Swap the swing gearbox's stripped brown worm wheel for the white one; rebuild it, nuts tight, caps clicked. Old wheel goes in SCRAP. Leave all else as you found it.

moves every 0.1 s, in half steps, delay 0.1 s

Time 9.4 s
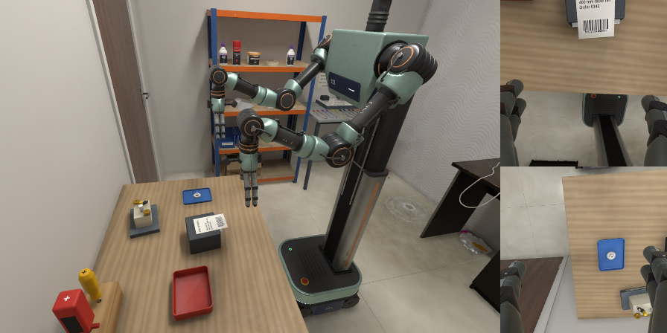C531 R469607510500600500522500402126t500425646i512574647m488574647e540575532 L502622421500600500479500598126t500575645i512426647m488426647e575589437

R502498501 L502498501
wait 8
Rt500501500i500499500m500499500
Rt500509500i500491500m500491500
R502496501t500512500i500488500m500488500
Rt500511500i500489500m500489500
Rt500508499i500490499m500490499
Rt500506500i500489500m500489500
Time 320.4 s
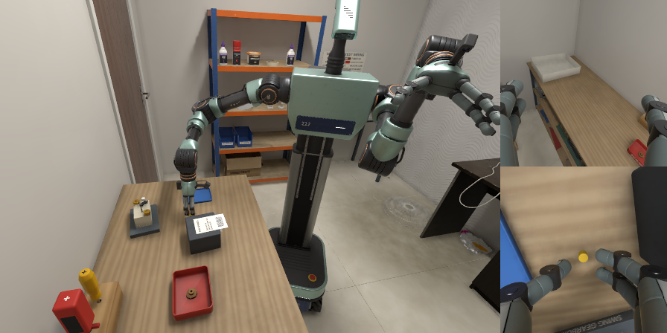C531 R446670447500600493511493401027t500478646i512521646m488521647e452592528 L583528356459531414409488540126t500575645i512426647m488426647e605588423

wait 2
R501498504
R499498504
hold
R501496503
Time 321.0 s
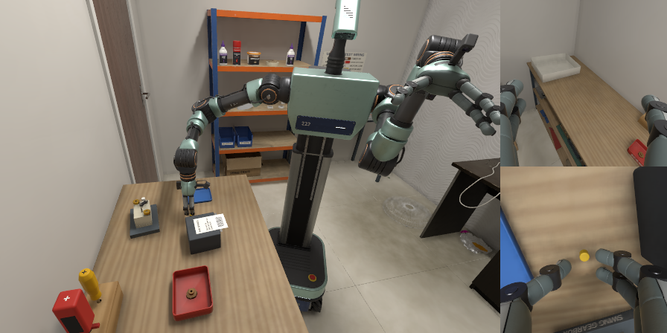C531 R445670447500600493511493401027t500478646i512521646m488521647e452592528 L583528356459531414409488540126t500575645i512426647m488426647e605588423

hold
Rt500503500i500498500m500498500
R503506503498498499500t500505500i500496500m500495500
R503518503t500505500
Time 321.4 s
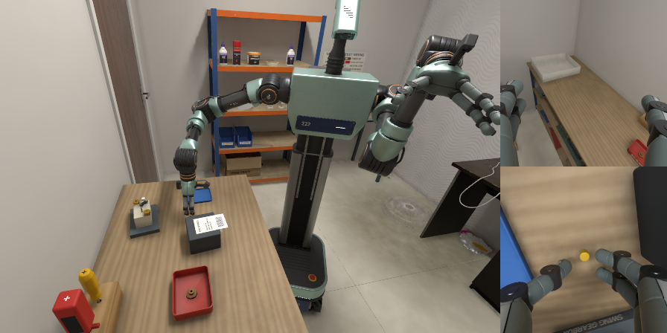C531 R445671447501600493511493401023t500480646i512519646m488520647e452592528 L583528356459531414409488540126t500575645i512426647m488426647e605588423

R503526503t500502500i500499500m500498500
R501524503500498500500t500509497i500493498m500493498
R502514501t500502500i500499500m500499500
R504504501t500507498i500495499m500494499
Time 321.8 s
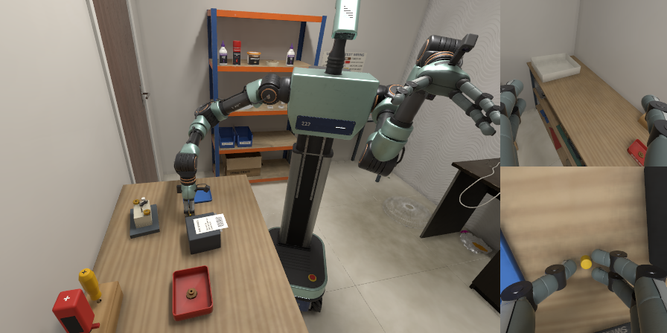C531 R445676447501600493512493401011t500487644i512515645m488514646e455598528 L583528356459531414409488540126t500575645i512426647m488426647e605588423

Rt500496501i500501501m500502501
Rt500496501
Rt500500501i500500501m500499501
Rt500503501i500496500m500496500
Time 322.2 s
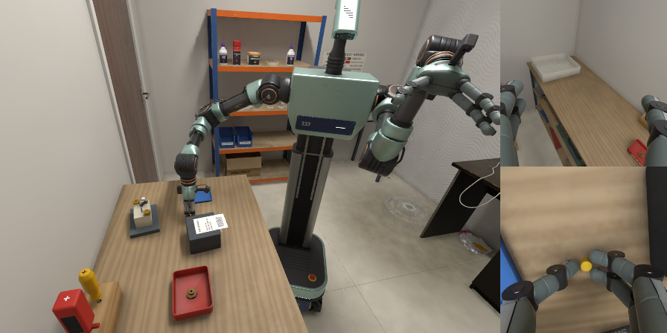C531 R445676447501600493512493401013t500485645i512515646m488515647e455599528 L584528356459531414409488540126t500575645i512426647m488426647e605588423

R501498503i500496500m500495500
Rt500504500i500495500m500495500
Rt500505500i500496500m500495500
Rt500500501i500495500m500495500
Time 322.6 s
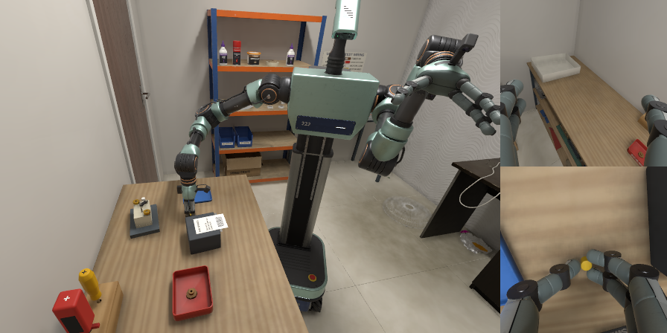C531 R445676447501600493512493401004t500489646i512511647m488510647e455599528 L583528356459531414409488540126t500575645i512426647m488426647e605588423

Rt500501500i500499500m500499500
Rt500504498i500497499m500497498
Rt500506497i500497498m500496498
Rm500496498
Rt500506498i500496498m500495498
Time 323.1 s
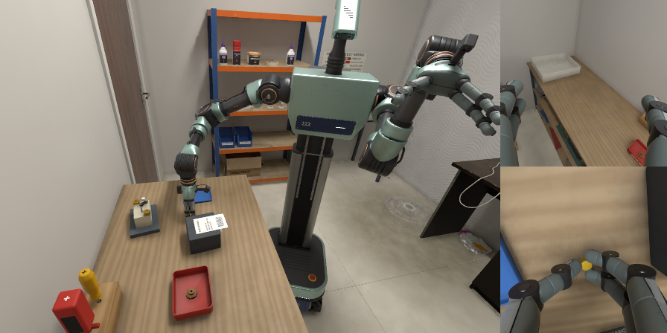C531 R445676447501600493512493401002t500490645i512510646m488509647e455599528 L583528356459531414409488540126t500575645i512426647m488426647e605588423

hold
hold
R501490503
R499480502
R489460500500504500500
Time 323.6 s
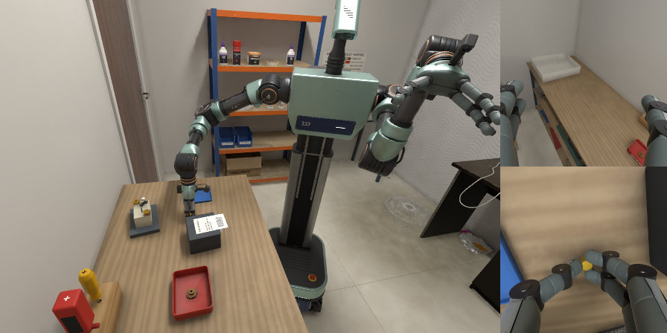C531 R445674447501600493512493401002t500490645i512510646m488508647e454596528 L583528356459531414409488540126t500575645i512426647m488426647e605588423

R477442498500508500500
R463442495500518500500
R453454494500528500500
R443464492500534500500
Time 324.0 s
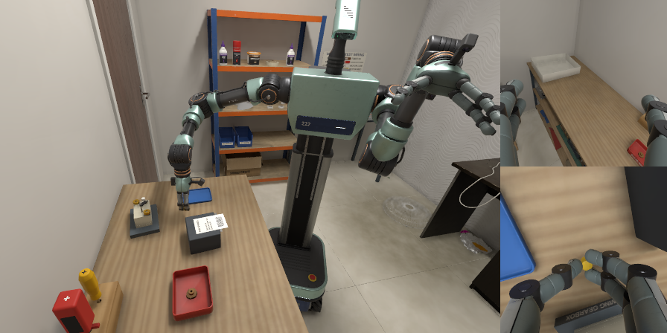C531 R438664446500600493500493400002t500490645i512510646m488508647e448583526 L584528356459531414409488540126t500575645i512426647m488426647e605588423

R437466492500534500500
R434468493500534500500
R431468492500536500500
R431468490500536500500
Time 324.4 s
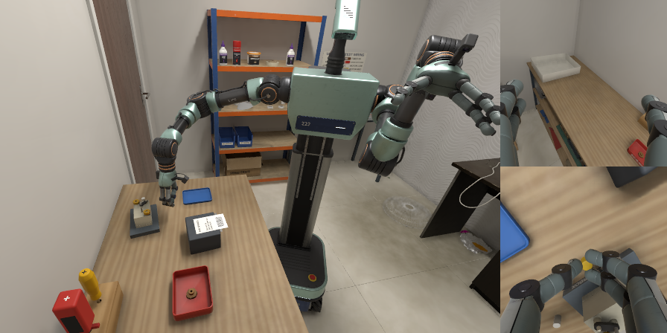C531 R423657444499600493474493404002t500490645i512510646m488508647e448585523 L583528356459531414409488540126t500575645i512426647m488426647e605588423

R433468491500534500500
R433468491499536502500
R437470492499536502500
R447476494499532502500
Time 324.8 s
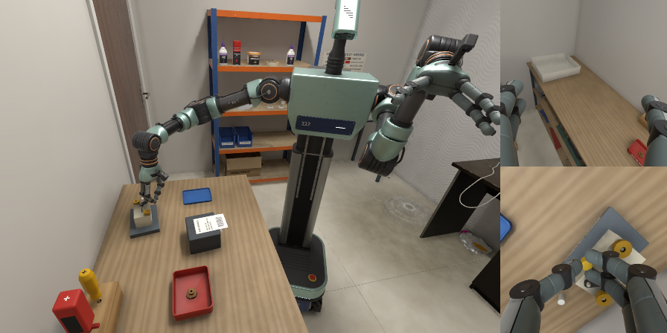C531 R409651441498600493451493413002t500490645i512510646m488508647e449591515 L583528356459531414409488540126t500575645i512426647m488426647e605588423

R457484495499530502500
R467496497501520503500
R475506498
R487506500
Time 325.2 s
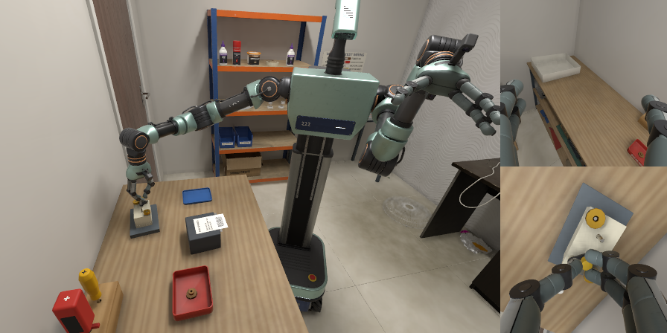C531 R401651440496600494439493421002t500490645i512510646m488508647e451594507 L583528356459531414409488540126t500575645i512426647m488426647e605588423

R496500501
R501496503499500502500
hold
hold
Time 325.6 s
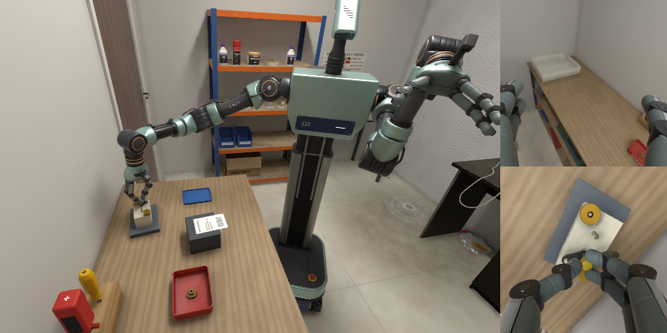C531 R400651440496600494439493421002t500490645i512510646m488508647e451594507 L583528356459531414409488540126t500575645i512426647m488426647e605588423

R504498501
hold
hold
R506498502
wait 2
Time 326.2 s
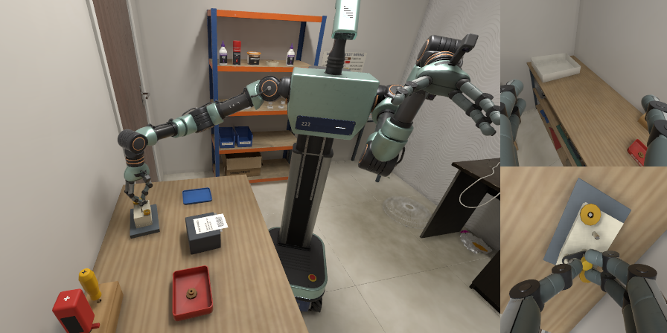C531 R400651440496600494439493421002t500490645i512510646m488508647e451595507 L583528356459531414409488540126t500575645i512426647m488426647e605588423

R502496501
hold
R501498503
R501502504
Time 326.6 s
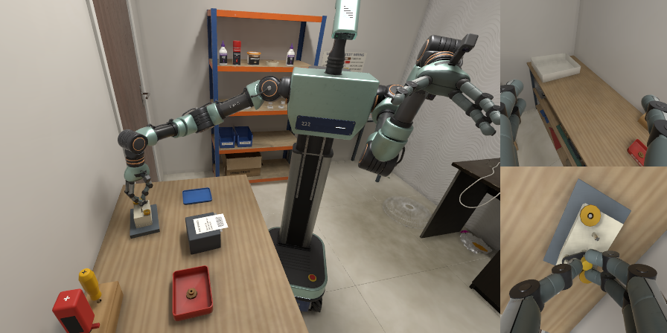C531 R400651440496600494439493421002t500490645i512510646m488508647e451595507 L583528356459531414409488540126t500575645i512426647m488426647e605588423

R501504504
R503506503
R503506503
R503506503
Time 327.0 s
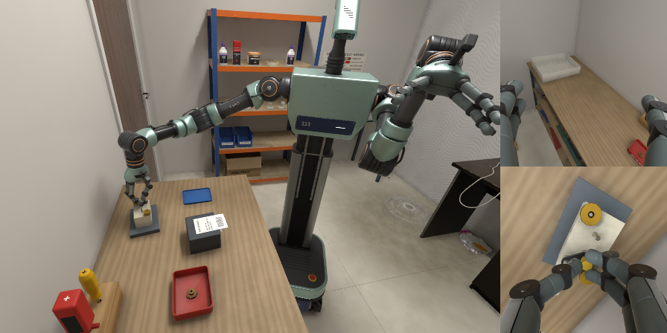C531 R400653440496600494439493421002t500490645i512510646m488508647e452595507 L583528356459531414409488540126t500575645i512426647m488426647e605588423

R503504503
R504504501
R502504501
hold
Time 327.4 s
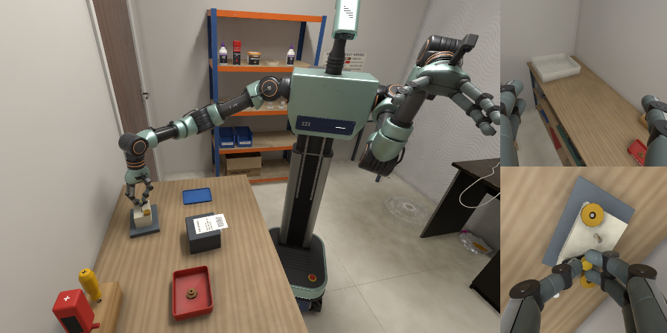C531 R400655440496600494439493421002t500490645i512510646m488508647e452596506 L583528356459531414409488540126t500575645i512426647m488426647e605588423

hold
hold
hold
hold
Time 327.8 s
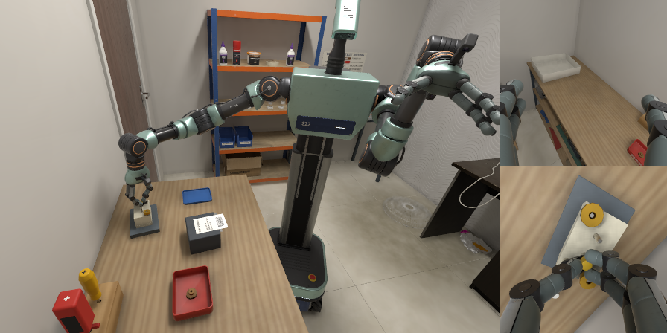C531 R400655440496600494439493421002t500490645i512510646m488508646e452596506 L583528356459531414409488540126t500575645i512426647m488426647e605588423

R501496503
hold
hold
Rt500503499i500498499m500498499
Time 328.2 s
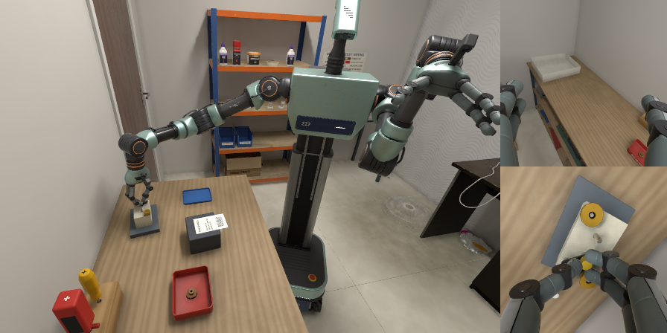C531 R400655440496600494439493421002t500490646i512510646m488508646e452596506 L583528356459531414409488540126t500575645i512426647m488426647e605588423

Rt500501500i500499500m500501500
Rt500499500i500502500m500502500
Rt500497500i500503500m500503500
Rt500496500i500504500m500504500
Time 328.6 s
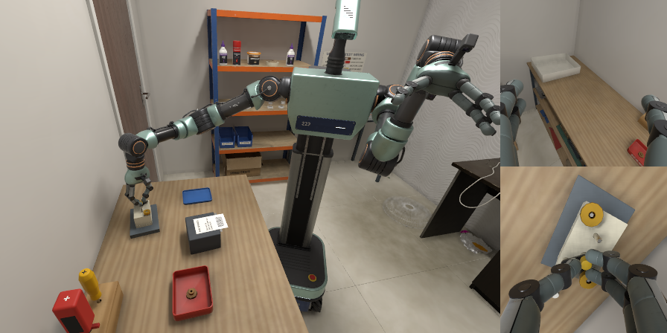C531 R400655440496600494439493421006t500488646i512511646m488510647e452596506 L583528356459531414409488540126t500575645i512426647m488426647e605588423

Rt500495499i500506500m500506500
Ri500504500
Ri500501500m500503500
Rt500499500
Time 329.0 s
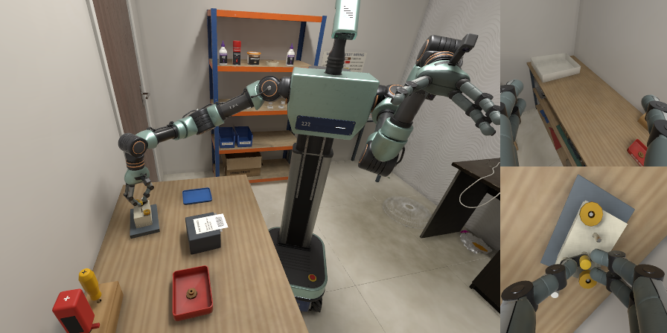C531 R400655440496600494439493421015t500483645i512515646m488515647e452596506 L583528356459531414409488540126t500575645i512426647m488426647e605588423

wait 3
R503490503
R503476503
R504472501501506498500
R504482501501516496500
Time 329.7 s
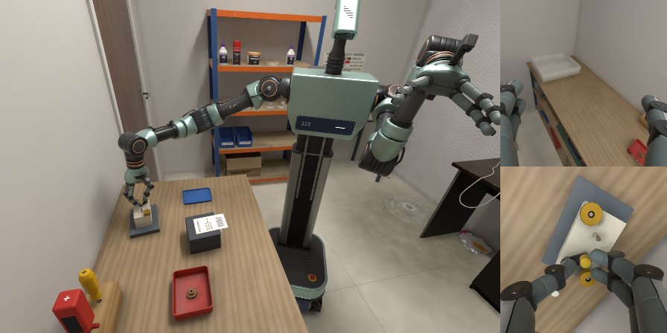C531 R400652440496600494439493421015t500483645i512515646m488516647e451595506 L583528356459531414409488540126t500575645i512426647m488426647e605588423

R504494501501524496500
R504496501503530497500
R504496501503532497500
R504496501504532495500
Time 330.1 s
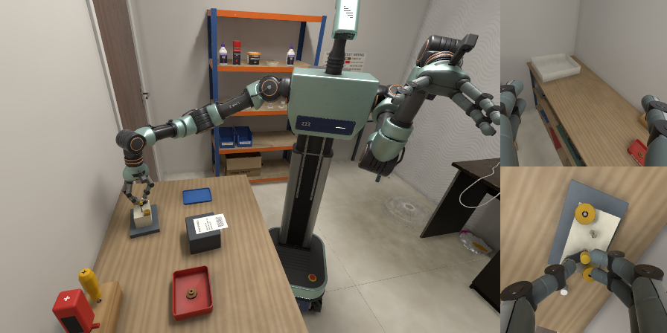C531 R400651440498600497425496434015t500483645i512515646m488516647e452595503 L583528356459531414409488540126t500575645i512426647m488426647e605588423

R504498501504530495500
R504496499503524497500
R504498501503516499500
hold
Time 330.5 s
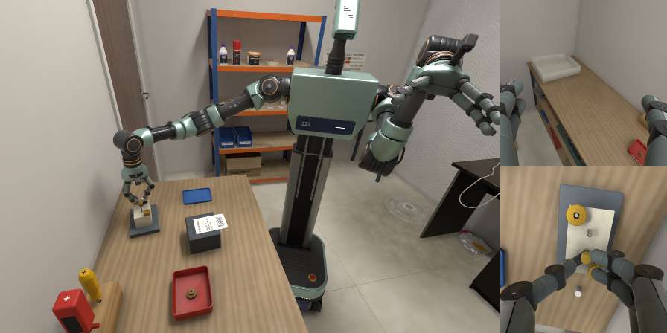C531 R400651440500600499414500450015t500483645i512515646m488516647e453596500 L583528356459531414409488540126t500575645i512426647m488426647e605588423

hold
R503496503
hold
Rt500510499i500491499m500491499
hold
